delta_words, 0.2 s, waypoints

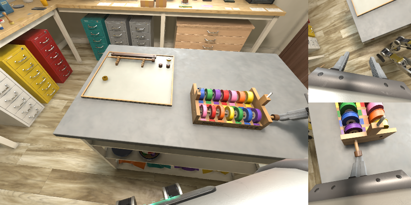R 449 384 235, -39 88 28, 10 -26 96, 0. L -389 211 132, 7 94 34, 76 17 -63, 61. Base. Head -14 52. Camera 428, 0 79 62, 100 0 0

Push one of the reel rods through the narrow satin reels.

R left 22 away 2 tipaway 0 open 1 L right 0 ccw 1 B500500500
